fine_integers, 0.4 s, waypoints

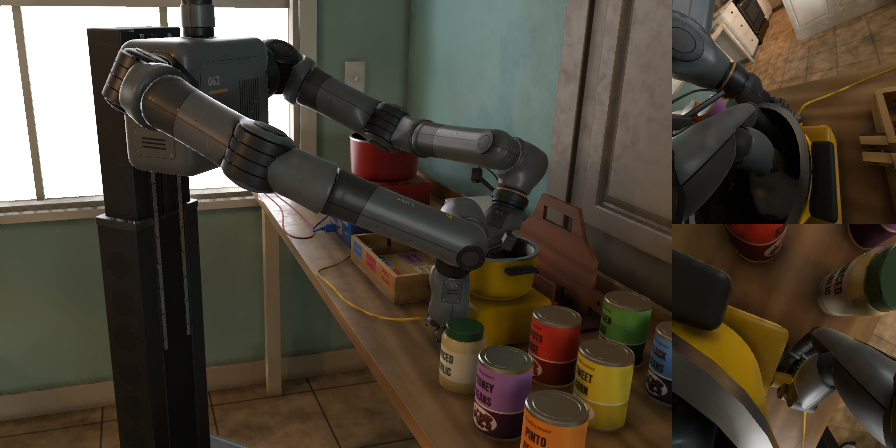R 580 -22 38, -40 66 -63, 22 -60 -77, 13, tips 9 32 122, 25 60 125, 6 63 125, -14 43 56. L 623 48 101, -2 15 -99, 21 97 14, 0, tips 12 -39 124, 23 -47 124, 6 -44 75, -13 -40 67. Base. Camera 892 -1110 574, -42 85 -31, 90 44 1
57970,-2180,3755,-22305,-4816,3586,1268,901,3246,12164,2465,5980,12489,560,6349,12517,-1355,4272,5635,62345,4811,10084,-3197,-30817,-2320,0,1243,-3940,12403,2345,-4683,12371,560,-4389,7487,-1311,-4042,6700,0,0,0

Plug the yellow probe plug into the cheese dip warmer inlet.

58534,-1061,3906,-22256,-4222,3009,75,2462,8076,9106,2182,3062,10996,560,3576,10967,-1344,4276,5628,62040,4552,9117,-3328,-30688,-2432,0,1718,-4203,12391,2430,-4996,12499,560,-4395,7432,-1334,-4039,6531,8,0,4
